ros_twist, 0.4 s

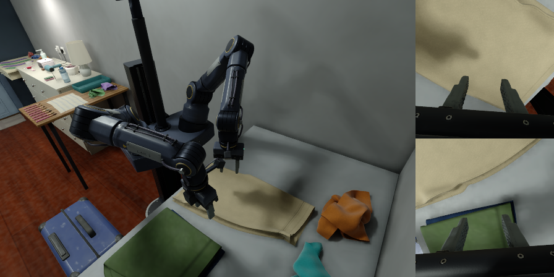R 583 -146 1006, 0 10 -99, 100 10 1, 53. L 468 53 972, 0 0 -100, -73 -69 0, 50. Base. Camera 982 -365 1600, -69 44 -58, 58 81 -8

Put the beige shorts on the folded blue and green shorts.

right_twist: {linear: {x: -0.045, y: 0.089, z: -0.101}, angular: {x: -0.14, y: -0.02, z: 0.24}}
right_gripper: {position: 0.059}
left_twist: {linear: {x: 0.028, y: 0.109, z: -0.051}, angular: {x: -0.01, y: 0.01, z: -0.68}}
left_gripper: {position: 0.058}
cmd_vel: {linear: {x: 0.000, y: 0.000}, angular: {z: 0.000}}
